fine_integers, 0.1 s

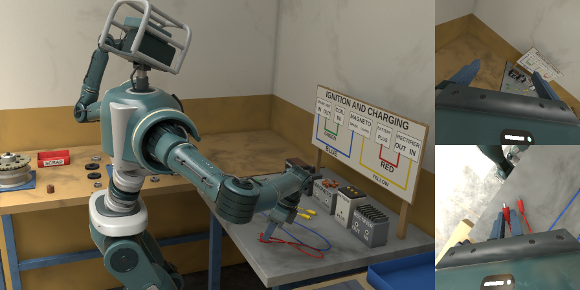R 328 -316 49, -26 23 -94, 64 77 1, 13. L 173 416 463, 96 -5 -29, 8 -91 41, 110. Base. Camera -214 -1315 732, 33 88 -34, 94 -34 3
32791,-31633,4939,-9530,-26356,-1844,1263,17252,41551,46303,22665,4486,16594,11000,0,0,0

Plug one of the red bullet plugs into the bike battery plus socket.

33922,-31110,6377,-12166,-25173,-2507,10,17243,41556,46294,22664,4488,16595,11000,-1,-13,-1
